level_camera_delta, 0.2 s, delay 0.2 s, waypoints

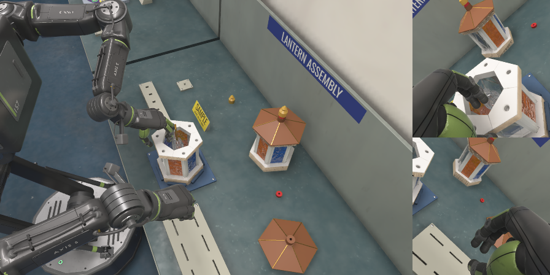R -77 720 319, 0 100 0, 81 0 58, 15, tips 15 32 125, 24 62 126, 6 62 125, -10 40 66, -21 40 59. L -147 779 583, 9 100 4, -93 9 -37, 43, tips 15 -17 125, 23 -74 125, 7 -75 125, -10 -42 58, -22 -41 53. Base. Camera 1731, 0 80 61, 100 0 0

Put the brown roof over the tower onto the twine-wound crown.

R500500500500500500501t500500500i500501500m500501500r500500500l500500500 L480482512500511501501t500500500i500499500m500498500r500501506l501501505 B500500500
